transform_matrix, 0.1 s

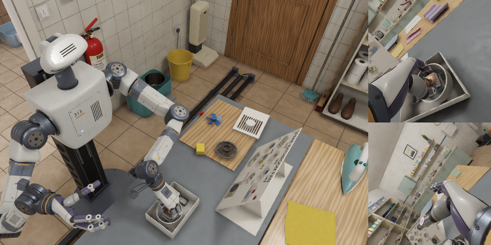R 520 -271 417, 53 84 13, 84 -54 2, 96, tips 15 -12 123, 21 106 124, 4 106 125, -13 107 122, -28 104 102. L 584 -49 44, 6 -1 -100, -100 1 -6, 35, tips 15 -22 124, 24 -71 125, 6 -71 125, -10 -42 56, -22 -42 51. Base. Camera 922 -442 1156, -39 56 -74, 81 58 2
right matrix: -0.086 0.843 0.532 0.520 -0.095 -0.538 0.838 -0.271 0.992 0.021 0.126 0.417; gripper: 0.096; thumb: 0.015 -0.012 0.123; index: 0.021 0.106 0.124; middle: 0.004 0.106 0.125; ring: -0.013 0.107 0.122; little: -0.028 0.104 0.102
left matrix: -0.010 -0.998 0.059 0.584 -1.000 0.010 -0.006 -0.049 0.005 -0.059 -0.998 0.044; gripper: 0.035; thumb: 0.015 -0.022 0.124; index: 0.024 -0.071 0.125; middle: 0.006 -0.071 0.125; ring: -0.010 -0.042 0.056; little: -0.022 -0.042 0.051
base: 0.000 0.000 0.000

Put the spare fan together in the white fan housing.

right matrix: -0.086 0.843 0.532 0.520 -0.095 -0.538 0.838 -0.271 0.992 0.022 0.126 0.417
left matrix: -0.014 -0.998 0.063 0.584 -1.000 0.014 -0.001 -0.049 0.000 -0.063 -0.998 0.043; gripper: 0.020; thumb: 0.016 -0.042 0.119; index: 0.023 -0.061 0.123; middle: 0.005 -0.062 0.122
